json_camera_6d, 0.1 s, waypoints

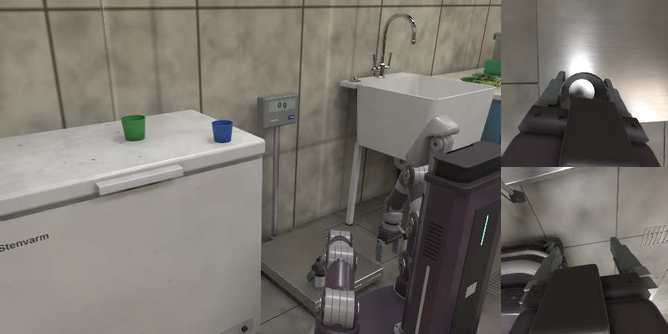R 561 359 1765, -1 94 35, 82 -20 54, 94. L 299 493 1947, -24 60 77, 90 -15 40, 71. Camera 1284, 0 -93 -36
{"right": {"position": [0.561, 0.359, 1.765], "rotation": [-0.578, -0.293, 0.761, 0.816, -0.200, 0.543], "gripper": 0.094}, "left": {"position": [0.299, 0.493, 1.947], "rotation": [-0.357, -0.788, 0.502, 0.903, -0.153, 0.401], "gripper": 0.071}}

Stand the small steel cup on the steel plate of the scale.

{"right": {"position": [0.561, 0.359, 1.765], "rotation": [-0.577, -0.297, 0.761, 0.817, -0.208, 0.539], "gripper": 0.094}, "left": {"position": [0.299, 0.501, 1.950], "rotation": [-0.360, -0.786, 0.502, 0.900, -0.152, 0.408], "gripper": 0.061}}
